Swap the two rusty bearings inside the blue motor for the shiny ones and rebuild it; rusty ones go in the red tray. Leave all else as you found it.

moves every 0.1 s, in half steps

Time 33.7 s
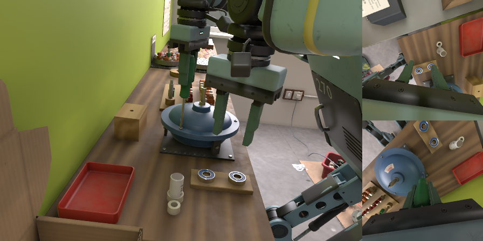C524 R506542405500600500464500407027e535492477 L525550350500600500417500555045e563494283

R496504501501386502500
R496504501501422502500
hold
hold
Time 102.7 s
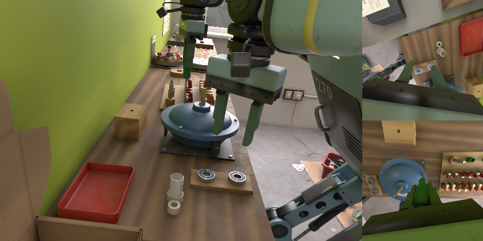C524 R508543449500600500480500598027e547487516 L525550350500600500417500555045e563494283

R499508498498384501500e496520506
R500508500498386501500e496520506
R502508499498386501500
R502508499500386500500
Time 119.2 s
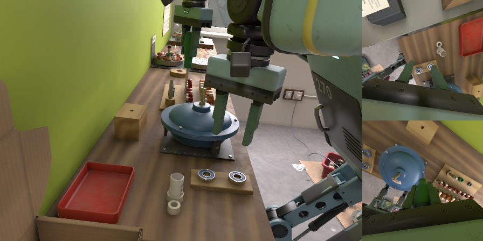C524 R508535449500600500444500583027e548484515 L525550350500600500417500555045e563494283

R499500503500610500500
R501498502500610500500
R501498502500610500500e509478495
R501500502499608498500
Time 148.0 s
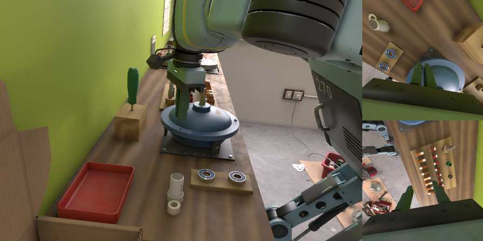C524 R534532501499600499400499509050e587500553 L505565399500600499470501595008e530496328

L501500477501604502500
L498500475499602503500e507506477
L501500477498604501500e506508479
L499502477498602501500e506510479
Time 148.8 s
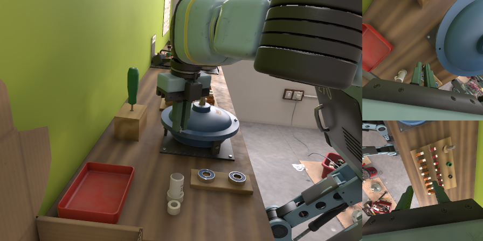C524 R534532501499600499400499509050e587500553 L504569389500600500586500551008e532503318

L499568479500514500500
L499572479500504500506
L499566484
L500558487
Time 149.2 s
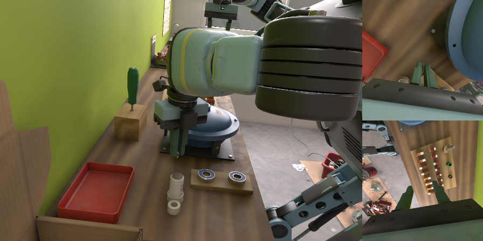C524 R534532501499600499400499509050e587500553 L504582385501600500589499545008e532511315

L500542494501500502500e499514503
L499530498
L498518501
L500514500
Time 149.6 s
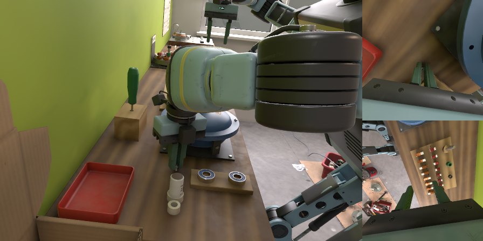C524 R534532501499600499400499509050e587500553 L504591384500600500589500545008e532513315

L500506500
L500504500
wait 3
L499502498
hold
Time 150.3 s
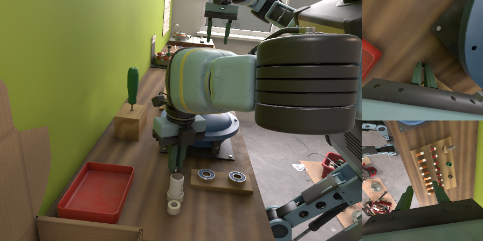C524 R534532501499600499400499509050e587500553 L504592384500600500589500545008e532514315

L499500498500500500514
R500500500
L500500500
hold
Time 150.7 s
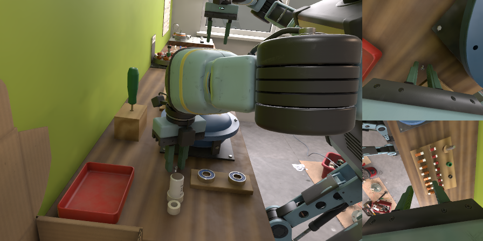C524 R534532501499600499400499509050e587500553 L504592384500600500589500545022e532514315

hold
L501492502
L501480502
L504458505
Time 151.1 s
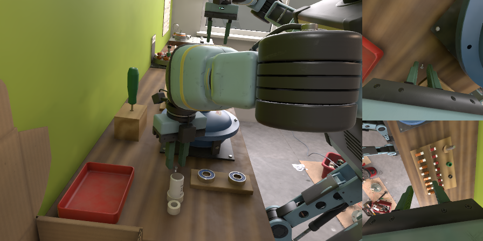C524 R534532501499600499400499509050e587500553 L504590384500600500589500545022e532513315

L509436508
L513416513
L518408515497502499500
Re500502500 L524410521497508499500e503448509
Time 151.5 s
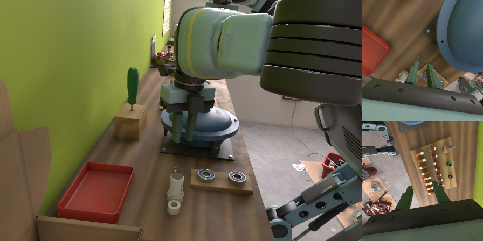C524 R534532501499600499400499509050e587500553 L507573387500600500589500545022e533505315

L530418528500520500500
L537440536500542500500
L547460545500566500500
L554484554498584501500
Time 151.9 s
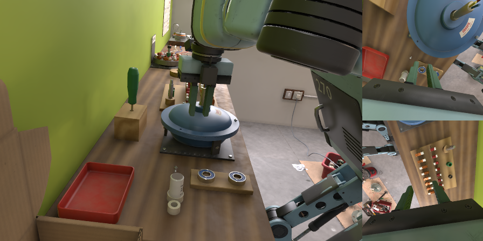C524 R534532501499600499400499509050e587500553 L516559396500600500600500508022e533498319

L560496558498596501500e484496546
L562502559500602500500e483500550
L562502559500602500500e484502552
L562502559500602500500e484506558
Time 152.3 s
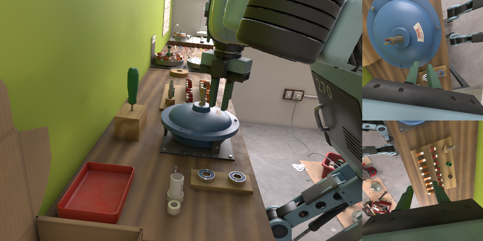C524 R534532501499600499400500509050e587500553 L529559408499600500579500438022e529498330

L560502560498604501500e485504562
L560502560498602501500
L557508557500596500500
L547520545500578500500
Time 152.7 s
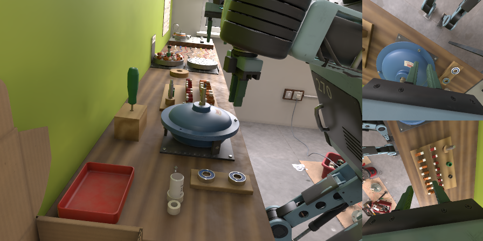C524 R534532501499600499400499509050e587500553 L542560421500600500517500401022e526499344

L535532535500560500500
L520540521499536498500
L508540510500516500500
L503528501
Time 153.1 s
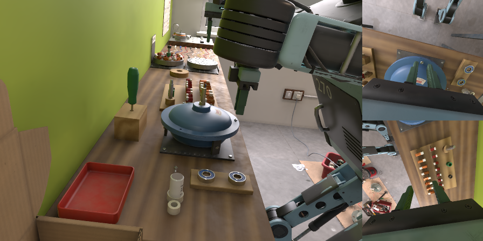C524 R534532501499600499400499509050e587500553 L546567425500600500494500400022e525505351

L502512499
L500504500
hold
hold
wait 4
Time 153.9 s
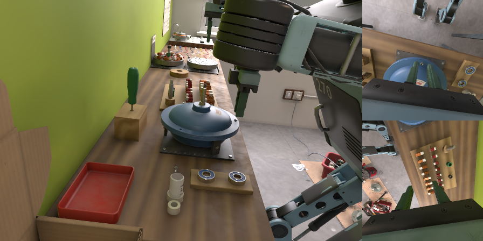C524 R534532501499600499400499509050e587500553 L546569424499600500494500400022e525506351

L498506501
L498512501
L498520501
L499524503
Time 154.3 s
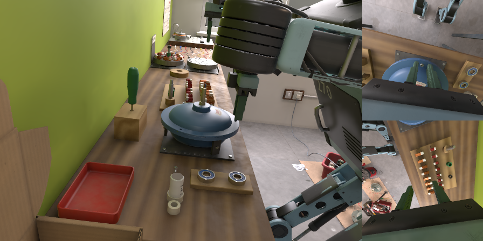C524 R534532501499600499400499509050e587500553 L546572425500600500494500400022e525507351

L498522501
L500516500
L500510500
L500506500
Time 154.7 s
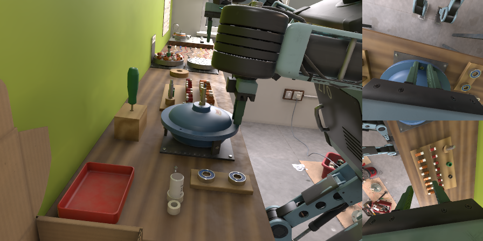C524 R534532501499600499400499509050e587500553 L546575425499600500494500400022e525509351

L500504500499500498478
hold
L499504503502500499500
L500504500
hold
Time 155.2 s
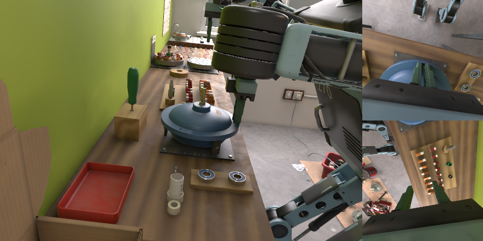C524 R534532501499600499400499509050e587500553 L546575425500600500494500400008e525509351

hold
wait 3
L500502500e501496502
L500500500e500494500
Le501496502
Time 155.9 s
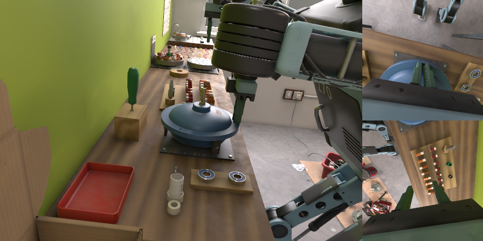C524 R534532501499600499400500509050e587500553 L546575425500600500494500400008e525509351

L500498500
L498496501
L498490501
L499480498
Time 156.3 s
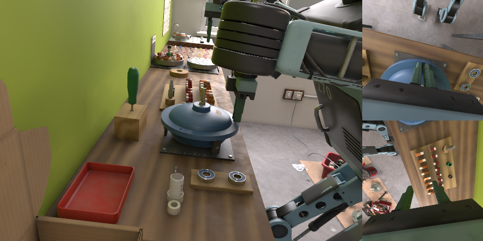C524 R534532501499600499400499509050e587500553 L545574425500600500494500400008e525508351

L499462498
L494446496500496500500
L478442486500486500500
L462446475500476500500
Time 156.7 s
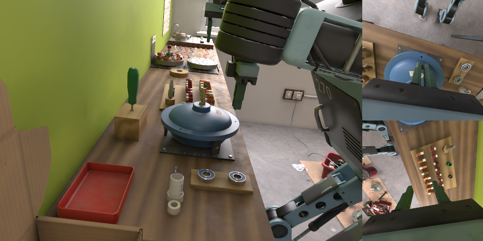C524 R534532501499600499400499509050e587500553 L542563423500600500501500400008e525503348

L442466460500462500500
L424484450500450500500
L413496443499444498500e510496435
L411498441500442500500
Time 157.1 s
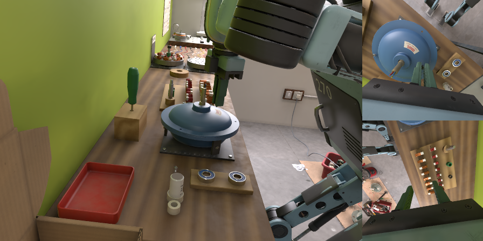C524 R534532501499600499400499509050e587500553 L528559414501600500532500405008e527501336

L408498440500442500500
L410500440500442500500
L413504443500444500500
L419512447501448502500
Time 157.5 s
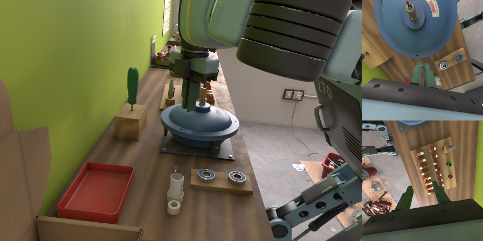C524 R534532501499600499400499509050e587500553 L507560399501600500573500431008e529502326

L433526457499460503500
L449542467498474501500
L463558479500486500500e499522496
L476572485
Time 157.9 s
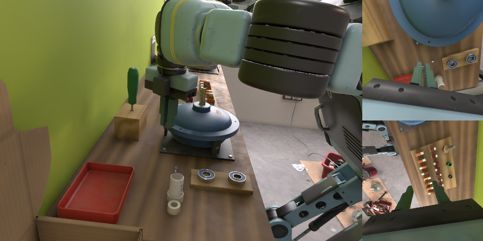C524 R534532501499600499400499509050e587500553 L497568393501600500583499445008e529506324

L481576487
L484576489500500500506
L485568492
L490558495
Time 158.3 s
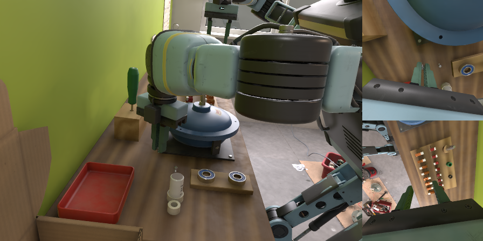C524 R534532501499600499400499509050e587500553 L493586391501600500584499445008e529514324

L494544496
L497530499
L498520501
L498512501
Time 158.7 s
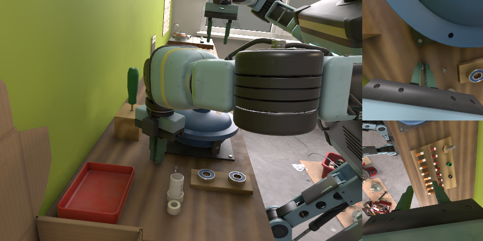C524 R534532501499600499400499509050e587499553 L493592391500600500584500445008e529518325

L500506500
L500504500
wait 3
L500502500
hold
L500502500500500500514
hold
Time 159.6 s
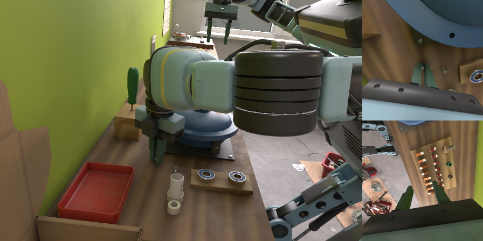C524 R534532501499600499400499509050e587500553 L493592391500600500584500445011e529519325

hold
hold
L500498500
L500490500
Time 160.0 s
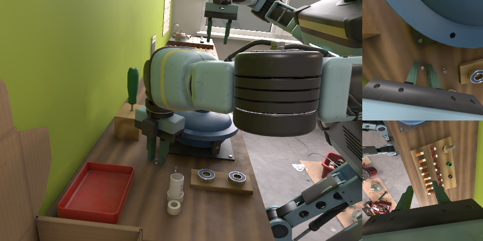C524 R534532501499600499400499509050e587499553 L493592391500600500584500445022e529519325

L501478502
L502456506
L501436510
L504416518
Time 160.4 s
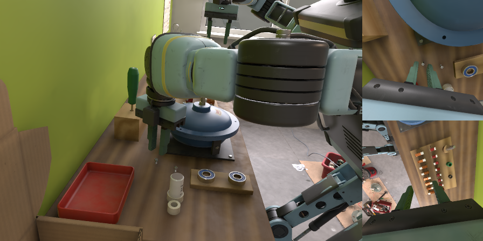C524 R534532501499600499400499509050e587499553 L493583392500600500584500445022e529515324

L508406525e498446513
L512408534500494500500
L513418544500486500500
L515440563500474500500
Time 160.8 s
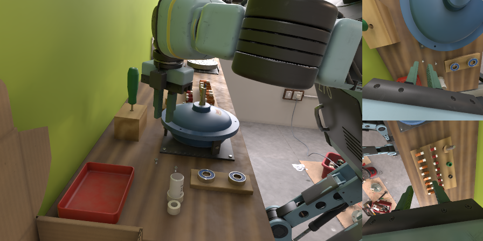C524 R534532501499600499400499509050e587500553 L495564399500600500586500449022e528504329

L521464580499460498500
L525484593499448498500
L526496601502442499500
L527502605502440499500
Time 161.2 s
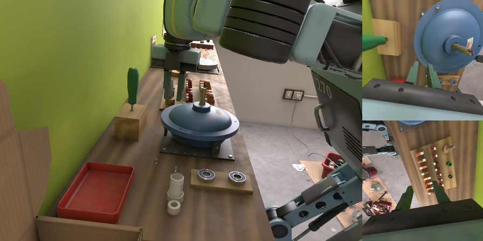C524 R534532501499600499400499509050e587500553 L500559418500600500598500483022e526501345

L528502607500438500500e504488598
L527502605500438500500
L526506601500442500500
L521520582502452499500
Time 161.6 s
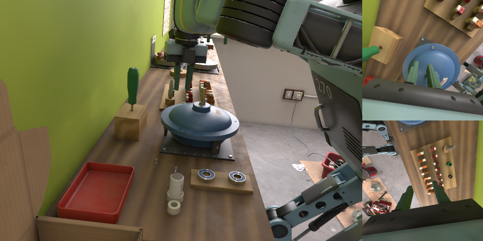C524 R534532501499600499400500509050e587500553 L506560440500600499596500527022e528500367

L514534561502464499500
L508540535501478502500
L504540518501490502500
L502526506
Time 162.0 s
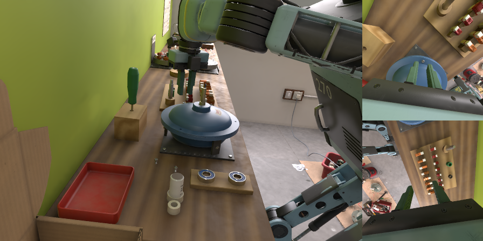C524 R534532501499600499400499509050e587500553 L508567449500600500590500545022e529504375

L500514500
L499504498500500500500
hold
hold
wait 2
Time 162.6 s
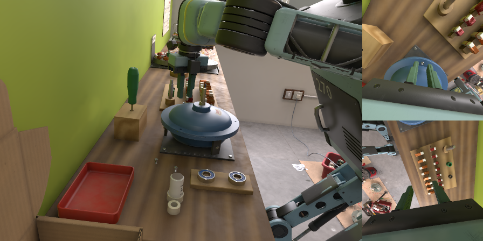C524 R534532501499600499400499509050e587500553 L508569449500600500589500545022e529505375

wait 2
L498506501
L498514501
L501522502
L501522502
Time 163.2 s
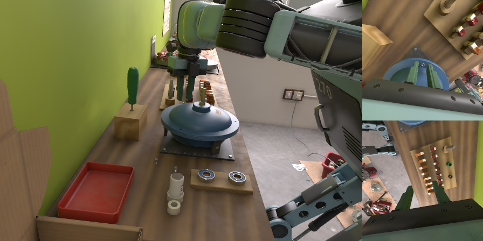C524 R534532501499600499400499509050e587500553 L508572450500600500589500545022e529507376

L498520501
L498518501
L500512500
L500506500
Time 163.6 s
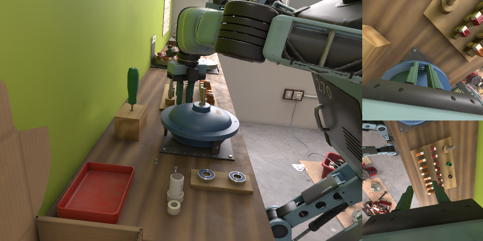C524 R534532501499600499400499509050e587500553 L508575450500600500589500545022e529509376

L500504500500500500478
hold
hold
hold
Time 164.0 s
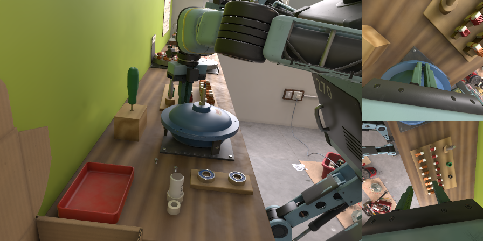C524 R534532501499600499400499509050e587500553 L508575450500600500589500545008e529509376

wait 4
L497502499
hold
L497500499
L497498499
L497496499
L498490501
L497474499
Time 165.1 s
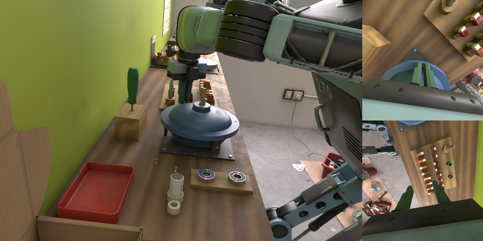C524 R534532501499600499400499509050e587500553 L508574450500600500589500545008e529508376

L499458498
L496444489
L492438475
L480450452
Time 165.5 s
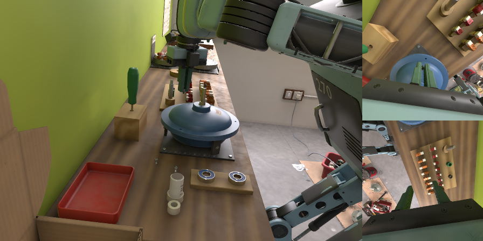C524 R534532501499600499400499509050e587500553 L506563447500600500589500545008e529502373

L471468432
L462486413
L459496404
L457500398
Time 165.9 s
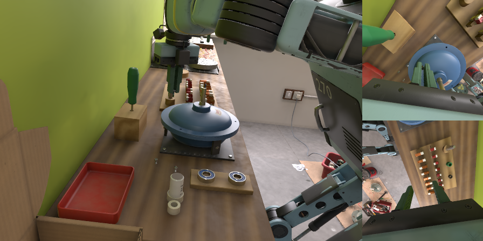C524 R534532501499600499400499509050e587500553 L499559430500600500589500545008e526500357

L458500400e500494420
L457502403
L459508408
L467524420
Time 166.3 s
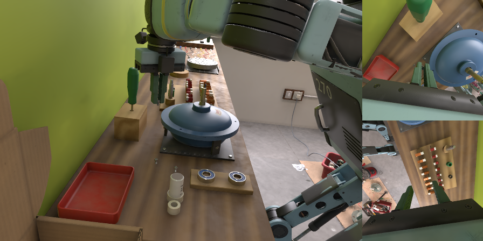C524 R534532501499600499400499509050e587500553 L489561407500600500589500545008e526500341

L473540439
L480558458
L487570473
L491578480
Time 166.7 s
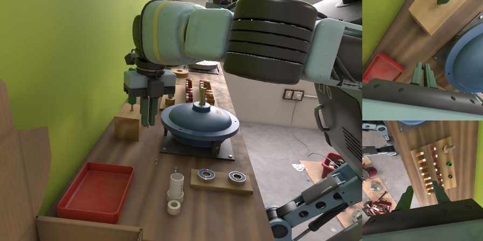C524 R534532501499600499400499509050e587500553 L485571399501600500590500545008e526506334

L492578482500500500506
L492570484
L494560487
L496546493
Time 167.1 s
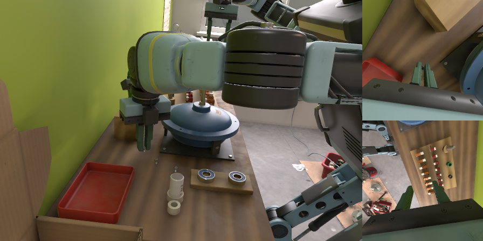C524 R534532501499600499400499509050e587500553 L484587395501600500590499544008e526515333

L497532499
L500520500
L500512500
L500508500
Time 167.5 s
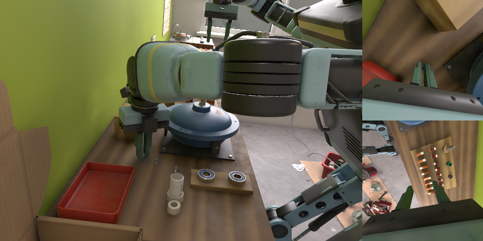C524 R534532501499600499400499509050e587500553 L483592395501600500590500545008e526517333

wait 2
L500504500
L500502500
hold
L498502501500498500514
hold
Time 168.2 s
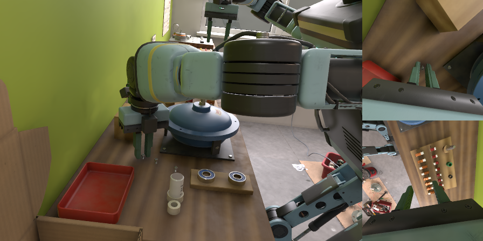C524 R534532501499600499400500509050e587500553 L483592395501600500589500545022e526518334

hold
hold
hold
hold
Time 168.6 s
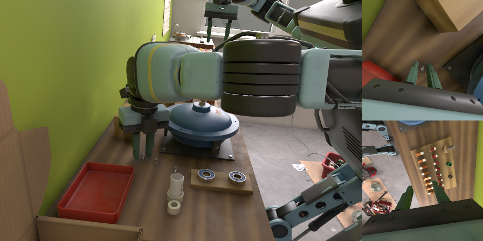C524 R534532501499600499400499509050e587500553 L483592395501600500589500545022e526518334

R499500498500500500525
R497502486500506500500
R494504470499516498500 L499498498
R490508444499530498500 L501492497
